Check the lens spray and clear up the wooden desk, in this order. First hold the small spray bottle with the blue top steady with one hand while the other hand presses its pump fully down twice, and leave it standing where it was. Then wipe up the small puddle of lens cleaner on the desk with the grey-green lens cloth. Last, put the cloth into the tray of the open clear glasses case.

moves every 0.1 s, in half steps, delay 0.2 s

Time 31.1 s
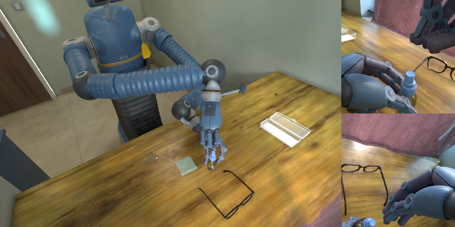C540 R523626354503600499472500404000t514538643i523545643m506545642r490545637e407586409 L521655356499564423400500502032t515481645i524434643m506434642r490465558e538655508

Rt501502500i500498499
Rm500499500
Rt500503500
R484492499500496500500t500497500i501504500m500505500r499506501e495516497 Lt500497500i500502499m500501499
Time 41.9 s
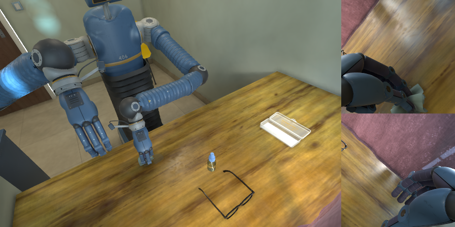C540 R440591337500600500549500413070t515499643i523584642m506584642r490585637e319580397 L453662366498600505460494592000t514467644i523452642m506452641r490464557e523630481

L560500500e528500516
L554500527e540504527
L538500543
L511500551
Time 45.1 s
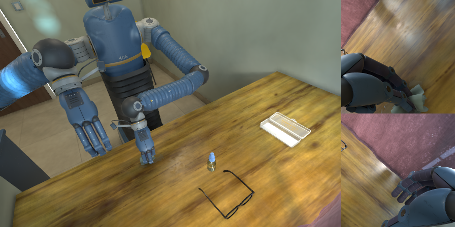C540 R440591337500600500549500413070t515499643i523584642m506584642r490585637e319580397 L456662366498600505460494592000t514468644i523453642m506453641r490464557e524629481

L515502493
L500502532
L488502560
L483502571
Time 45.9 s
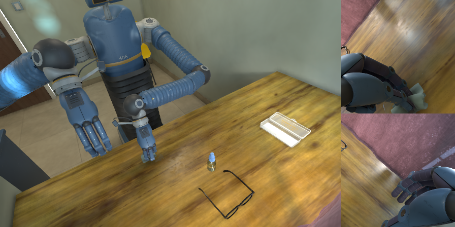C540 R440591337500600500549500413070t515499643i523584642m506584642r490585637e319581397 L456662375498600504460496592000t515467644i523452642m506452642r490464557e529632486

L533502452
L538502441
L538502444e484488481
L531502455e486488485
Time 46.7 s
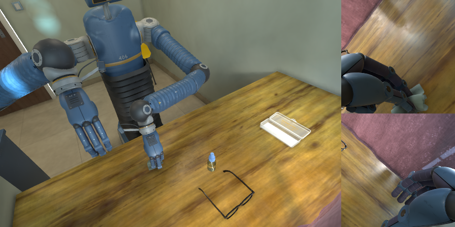C540 R440591337500600500549500413070t515499643i523584642m506584642r490585637e319580397 L463662365498600505460495592000t514467644i523452642m506452642r490464557e528629483

L469502563
L473502550e506512509
L489502512
L505502475
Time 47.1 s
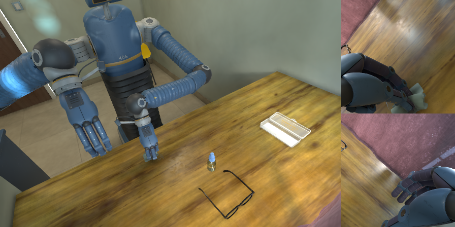C540 R440591337500600500549500413070t515499643i523584642m506584642r490585637e319580397 L457662376498600504460495592000t514467644i523452642m506452642r490464557e530632487

L517502446
L524502437
L523502438
L522498447e476486479
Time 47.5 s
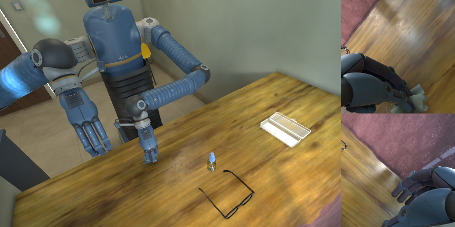C540 R440591337500600500549500413070t515499643i523584642m506584642r490585637e319581397 L460662367498600505460494592000t514468644i523453642m506453641r490464557e527630483

L520478470498494499500e487480484
L525452493498488499500e498478492
L534422507498480499500e508468496
L550408512498474499500e514458497
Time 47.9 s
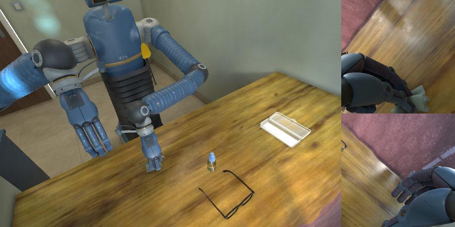C540 R440591337500600500549500413070t515499643i523584642m506584642r490585637e319581397 L464658360498600505457494590000t514467644i523452642m506453642r490464557e525626480

L570424519498470499500e523466506
L587452521498468499500e529480515
L586476520500470500500e529492518
L566490516501478498500
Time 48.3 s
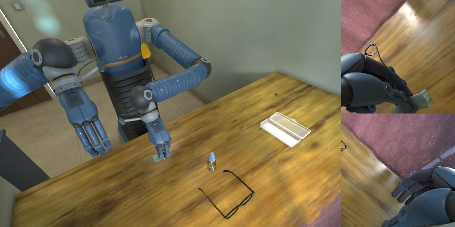C540 R440591337500600500549500413070t515499643i523584642m506584642r490585637e319580397 L478644363498600504439496579000t514467644i523452642m506453642r490464557e531619482

L536498510501488498500
L514494505
hold
hold
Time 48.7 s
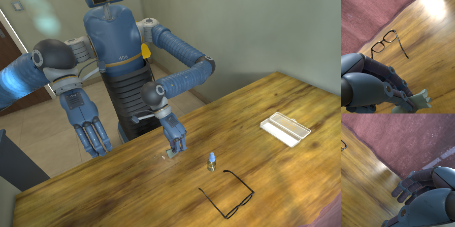C540 R440591337500600500549500413070t515499643i523584642m506584642r490585637e319581397 L487643365498600504431496572000t514467644i523452642m506453642r490464557e534618485

hold
hold
L494504501500506500500
L489512498500512500500
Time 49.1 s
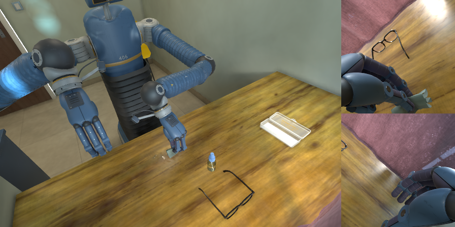C540 R440591337500600500549500413070t515499643i523584642m506584642r490585637e319581397 L487643365498600504431496572000t514467644i523452642m506453642r490464557e534618485

R501496503 L482522495499520502500
L477530494499528502500
L473538494499532502500
L471540492502532501500
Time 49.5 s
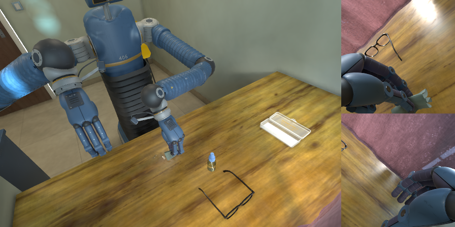C540 R440591337500600500549500413070t515499643i523584642m506584642r490585637e319581397 L483648364498600504442496581000t514467644i523452642m506453642r490464557e534621485

L471542497502528501500
L471544500499522502500e490524500
L476540503499512502500
L482530509
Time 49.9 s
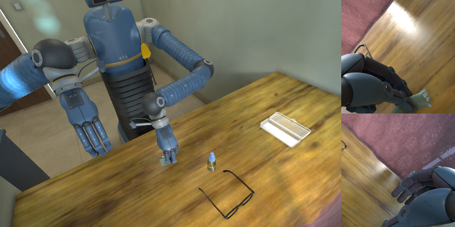C540 R440591337500600500549500413070t515499643i523584642m506584642r490585637e319581397 L477657363498600505459495591000t514467644i523452642m506453642r490464557e533626486

L481520531
L478510553
L478504565
L478504567e519516522
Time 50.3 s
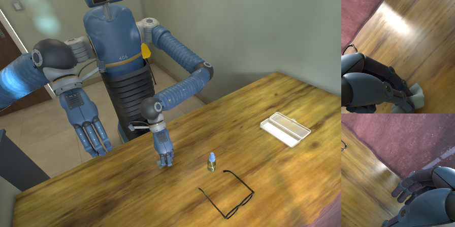C540 R440591337500600500549500413070t515499643i523584642m506584642r490585637e319581397 L473662368498600505461495592000t514467644i523452642m506452641r490464557e534630489

L477504562e515512520
L482504551
L493504514
L504504473
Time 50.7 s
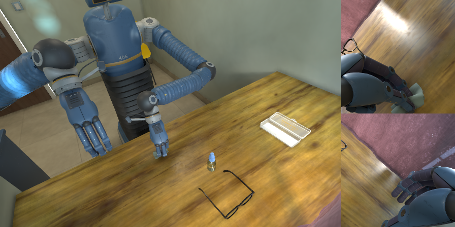C540 R440591337500600500549500413070t515499643i523584642m506584642r490585637e319580397 L468662379498600504461495592000t514467644i523452642m506452641r490464557e538632493

L510502446
L517502436
L519502440
L516502452e477490477
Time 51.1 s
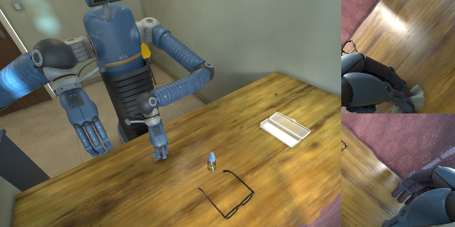C540 R440591337500600500549500413070t515499643i523584642m506584642r490585637e319580397 L470662371498600505461494592000t514468644i523453641m506453641r490464557e534631489

L499502487e489496488
L480502522
L467502548t502486499
L460502558
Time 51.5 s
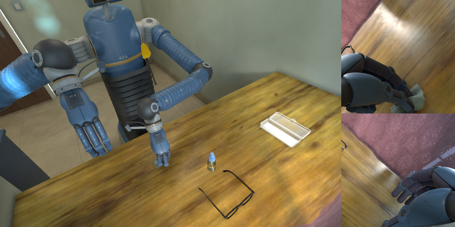C540 R440591337500600500549500413070t515499643i523584642m506584642r490585637e319581397 L470662367498600505461494592000t514467644i523452642m506452641r490464557e532629486

L463502557
L473502547
L489502512e495502497
L504502473e482492483
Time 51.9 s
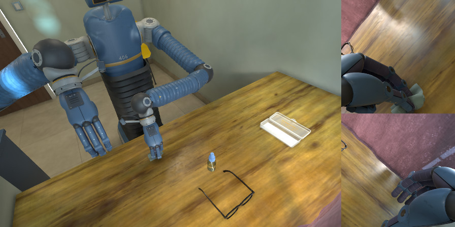C540 R440591337500600500549500413070t515499643i523584642m506584642r490585637e319581397 L462662377498600504461495592000t514467644i523452642m506452641r490464557e533633489

L510502446e473490476
L515502435e466490472
L517502439e468490473
L518502449e474492477
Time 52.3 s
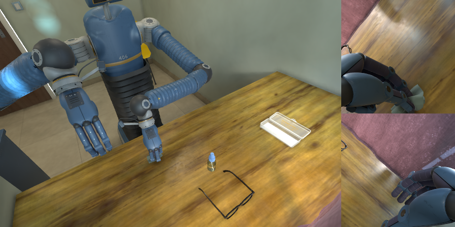C540 R440591337500600500549500413070t515499643i523584642m506584642r490585637e319580397 L463662368498600505461494592000t514468644i523453641m506453641r490464557e529630485

L513502470
hold
hold
hold
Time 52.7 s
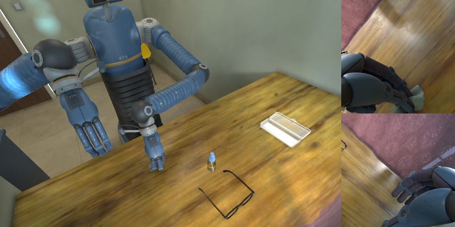C540 R440591337500600500549500413070t515499643i523584642m506584642r490585637e319581397 L465662361498600506461494592000t514468644i523453641m506453641r490464557e526628482

hold
L501502523
L498502545
L495502564
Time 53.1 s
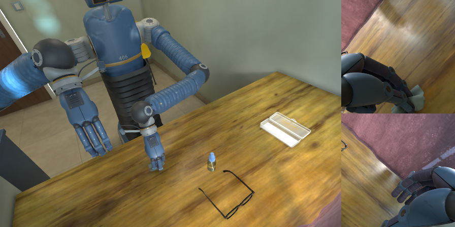C540 R440591337500600500549500413070t515499643i523584642m506584642r490585637e319581397 L465662362498600505461495592000t514467644i523452642m506453641r490464557e527628483

L493502570
L490502568
L492502555e518510520
L506502519
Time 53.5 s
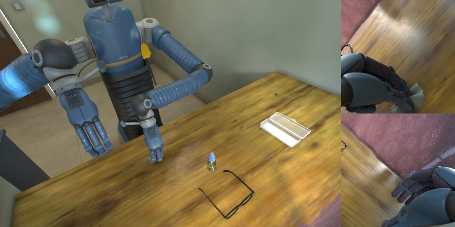C540 R440591337500600500549500413070t515499643i523584642m506584642r490585637e319581397 L464662375498600504461495592000t514467644i523452642m506452642r490464557e533632489

L527502482
L539502457
L543502447
L541502448
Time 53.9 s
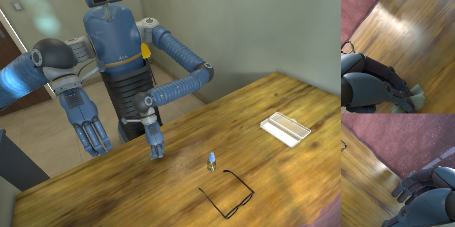C540 R440591337500600500549500413070t515499643i523584642m506584642r490585637e319581397 L467662373498600505461495592000t514468644i523453642m506453641r490464557e534631489

L533502459
L512502493e497498498
L492502529e509504508
L479502551
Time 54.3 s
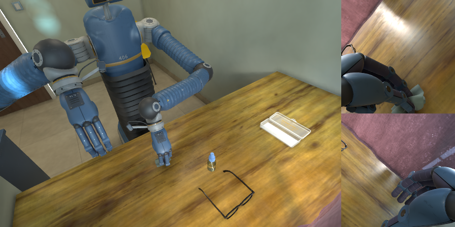C540 R440591337500600500549500413070t515499643i523584642m506584642r490585637e319581397 L472662366498600505461494592000t514467644i523452642m506453641r490464557e532629487

L474502562
L473502561
L478498553
L495480533500494500500
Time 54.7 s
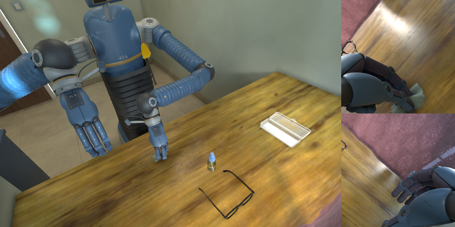C540 R440591337500600500549500413070t515499643i523584642m506584642r490585637e319581397 L467662376498600504461495592000t514467644i523452642m506452641r490464557e536632491

L516456516500488500500e507480497
L534426507500482500500e510462492
L549412507501476498500e512456493
L569426509501472498500e518466502
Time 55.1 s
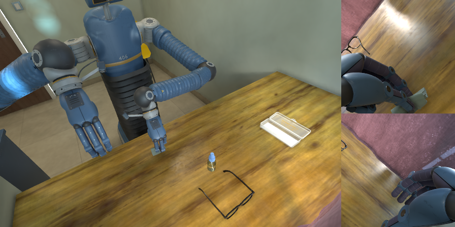C540 R440591337500600500549500413070t515499643i523584642m506584642r490585637e319581397 L469654380498600504454496589000t514467644i523452642m506452642r490464557e538628492

L589448508500470500500e526476515
L603474510500472500500e531488526
L608484509501472498500e531492529
L610494510499472497500e530496530
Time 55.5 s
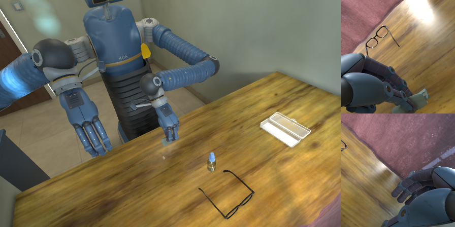C540 R440591337500600500549500413070t515499643i523584642m506584642r490585637e319581397 L486643382497600504437495578000t514467644i523452642m506452642r490464557e544623495

L607498510499472497500e528500529
L607496510498472499500e527498528
L607496510500474500500e525498527
L609496511501474498500e522496525
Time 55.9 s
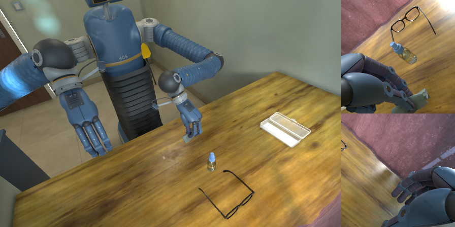C540 R440591337500600500549500413070t515499643i523584642m506584642r490585637e319581397 L508643384497600503423496563000t514467644i523452642m506452642r490464557e551621502

L607498510499472497500e519496522
L607498510499472497500e517494521
L604498511499474497500e515494517
L588496509498478499500e511496512
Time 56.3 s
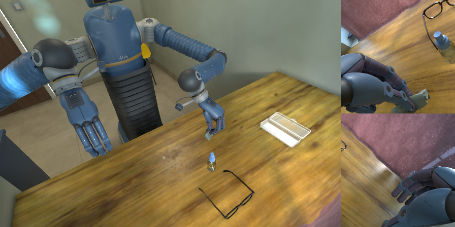C540 R440591337500600500549500413070t515499643i523584642m506584642r490585637e319580397 L531643385498600503412497547000t514467644i523452642m506452642r490464557e556620508

L565496508498484499500e507498507
L535496505500490500500
L512496503
hold
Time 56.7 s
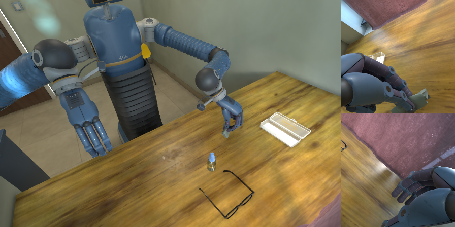C540 R440591337500600500549500413070t515499643i523584642m506584642r490585637e319581397 L545643387498600502407497536000t514467644i523452642m506452642r490464557e558619510

L501496503
hold
L512498503498498499500
L529498503498492499500
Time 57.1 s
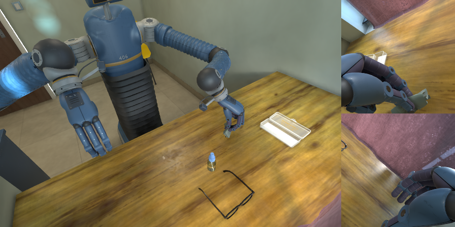C540 R440591337500600500549500413070t515499643i523584642m506584642r490585637e319581397 L545643387498600502407497535000t514467644i523452642m506452642r490464557e558619510

L554498506500482500500
L578498507500472500500
L593500510499466497500e499490494
L598500509499462497500e497488493
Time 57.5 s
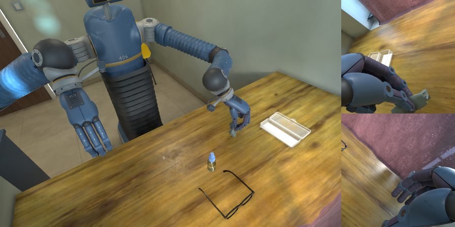C540 R440591337500600500549500413070t515499643i523584642m506584642r490585637e319581397 L556643387498600502403497524000t514467644i523452642m506452642r490464557e559618511

L600498510499460497500e493488488
L600498510498460499500e491488482
L600498510499460497500e488486479
L600500510499462497500e483484471
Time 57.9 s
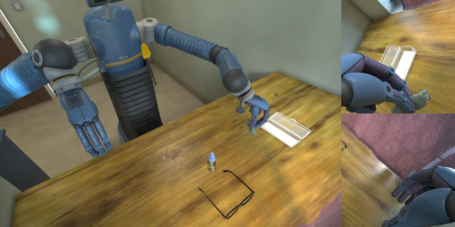C540 R440591337500600500549500413070t515499643i523584642m506584642r490585637e319581397 L576644389498600501400498496000t514467644i523452642m506452642r490464557e559615510

L596500508499462497500e478482468
L594498508498462496500e474478463
L579500508499468497500
L560498507499476497500
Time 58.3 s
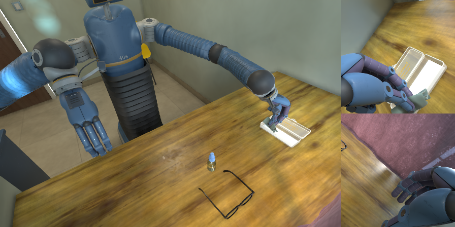C540 R440591337500600500549500413070t515499643i523584642m506584642r490585637e319581397 L597644390499600500405499469000t514467644i523452642m506452642r490464557e556611505

L537496506499486497500
hold
L503498502498498499500
L499498502
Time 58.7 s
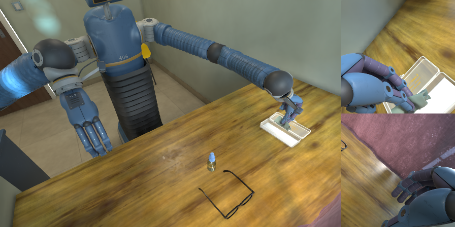C540 R440591337500600500549500413070t515499643i523584642m506584642r490585637e319581397 L606644391500600500409500458000t514467644i523452642m506452642r490464557e554608502

hold
hold
hold
L498514503
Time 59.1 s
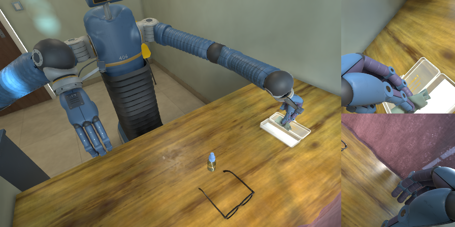C540 R440591337500600500549500413070t515499643i523584642m506584642r490585637e319580397 L606645391500600500410500457000t514467644i523452642m506452642r490464557e554609502

L497532505
L498546503
L499544502
L498540503
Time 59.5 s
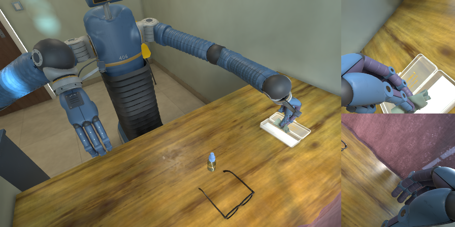C540 R440591337500600500549500413070t515499643i523584642m506584642r490585637e319581397 L605651391500600500409500457000t514467644i523452642m506452642r490464557e554612502

L499532504
L501516503
hold
hold
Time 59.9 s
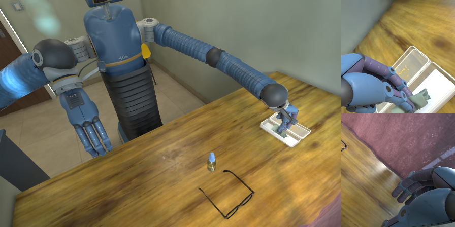C540 R440591337500600500549500413070t515499643i523584642m506584642r490585637e319580397 L605658391500600500409500457000t514467644i523452642m506452642r490464557e553616502

hold
L499496504t501491499i500502498m500502498r501501501
L501492503t501506501i501489501m500489501r501502505
L502484504t501524500i500480501m500474501r501503509
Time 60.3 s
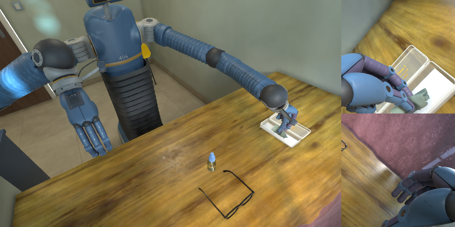C540 R440591337500600500549500413070t515499643i523584642m506584642r490585637e319580397 L605658391500600500409500458000t514467644i523452642m506452642r491464558e553616502

L502476504t500530499i500477501m500479500r500501508
L502466504i500480500m500481500r500501507e496478488
L501456503t500512499m500489500r500502505
L499438502t500504500m500494500r500502503
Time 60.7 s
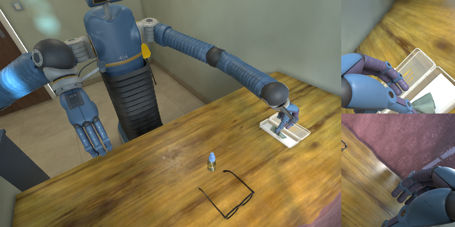C540 R440591337500600500549500413070t515499643i523584642m506584642r490585637e319581397 L605654392500600500410500457051t515493644i524427643m506427642r491467568e554614503

L494430501t500501500
L487420498
L482418495
L478424493
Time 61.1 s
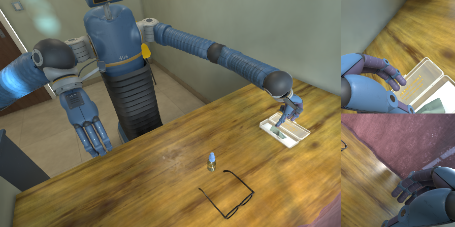C540 R440591337500600500549500413070t515499643i523584642m506584642r490585637e319581397 L604641391500600500409500458061t515497644i524421643m506421642r491469571e554607502

L477432491
L478446493
L482456495e484474477
L488470499e489478485
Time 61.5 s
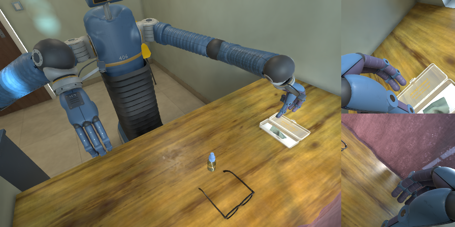C540 R440591337500600500549500413070t515499643i523584642m506584642r490585637e319581397 L600627389500600500409500458061t515497644i524421643m506421642r491469571e552601498

L493480500
hold
hold
L501496503
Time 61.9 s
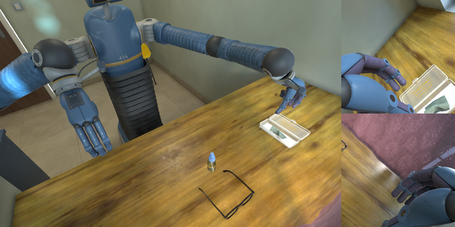C540 R440591337500600500549500413070t515499643i523584642m506584642r490585637e319581397 L598623388500600500409500457061t515497643i524421643m506421642r491469571e552598498

hold
hold
hold
hold
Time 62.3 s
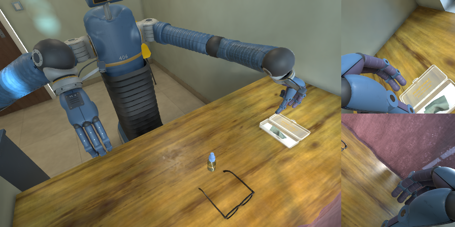C540 R440591337500600500549500413070t515499643i523584642m506584642r490585637e319581397 L598623388500600500409500457061t515497644i524421643m506421642r491469571e552597498

L501498506
hold
L499498504
hold
